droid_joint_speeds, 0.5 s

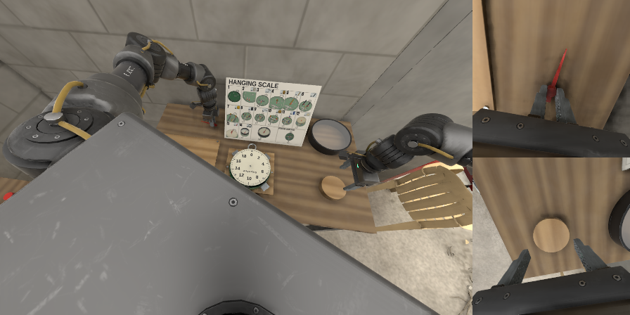R joints 87 25 -110 95 -69 -4 42, 520 -201 137, 0 0 -100, 89 45 0, 80. L joints 74 47 -117 69 -50 2 47, 511 478 10, 0 0 -100, 93 36 0, 17. Torso joints 898. Base. Head 34 63. Camera 103 36 725, 37 26 -89, 56 -83 0

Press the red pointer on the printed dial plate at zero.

[0.00, 0.00, 0.00, 0.00, 0.00, 0.00, 0.00, 0.27, 0.29, 0.19, -0.03, 0.39, -0.19, -0.07, 0.05, 1.00, 0.002, 0.000, 0.000, 0.000, 0.00, 0.00]
